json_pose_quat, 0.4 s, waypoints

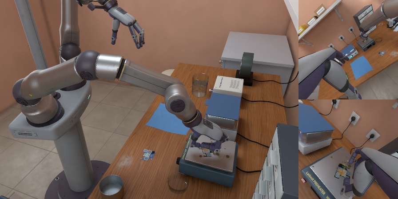R 733 -331 842, -3 2 -100, 100 2 -2, 21, tips 18 21 116, 26 82 114, 6 36 99, -11 31 89. L 392 3 1110, 0 0 -100, -97 26 0, 106, tips 17 12 136, 28 -115 137, 5 -116 138, -18 -116 134. Camera 624 -952 1455, -12 83 -55, 99 12 -3
{"right": {"position": [0.733, -0.331, 0.842], "rotation": [0.016, -0.702, -0.712, 0.001], "gripper": 0.021, "thumb": [0.018, 0.021, 0.116], "index": [0.026, 0.082, 0.114], "middle": [0.006, 0.036, 0.099], "ring": [-0.011, 0.031, 0.089]}, "left": {"position": [0.392, 0.003, 1.110], "rotation": [0.000, -0.609, 0.793, 0.000], "gripper": 0.106, "thumb": [0.017, 0.012, 0.136], "index": [0.028, -0.115, 0.137], "middle": [0.005, -0.116, 0.138], "ring": [-0.018, -0.116, 0.134]}}

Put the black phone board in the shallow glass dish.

{"right": {"position": [0.738, -0.329, 0.832], "rotation": [0.018, -0.702, -0.712, -0.001], "thumb": [0.017, 0.021, 0.116], "middle": [0.005, 0.037, 0.098]}}
